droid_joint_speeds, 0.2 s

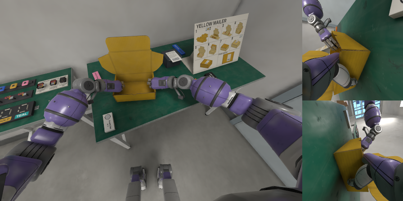R joints 66 39 -67 86 94 -21 -96, 566 -50 817, 68 21 -70, -14 98 16, 8, tips 17 35 124, 21 58 124, 4 59 124, -13 60 122. L joints 44 33 -25 90 61 -51 -95, 569 179 805, 68 8 -73, 3 99 13, 8, tips 15 -35 125, 21 -57 125, 4 -58 124, -12 -54 122. Torso joints 446. Base. Head -4 59. Camera 147 -5 1315, 52 -4 -86, -7 -100 0

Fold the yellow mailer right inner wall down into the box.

[0.18, 0.06, -0.31, 0.10, -0.54, 0.21, 0.70, 0.92, 0.000, 0.000, 0.000, -0.002, 0.006, -0.002, 0.000, 0.000, 0.000, -0.001, 0.006, 0.000, -0.01, 0.00, 0.00, 0.00, 0.00, 0.01, 0.00, 0.95, 0.000, 0.000, 0.000, 0.000, 0.000, 0.000, 0.000, -0.005, 0.000, 0.000, 0.000, 0.000, 0.003, 0.000, 0.000, 0.00, 0.00, 0.00]
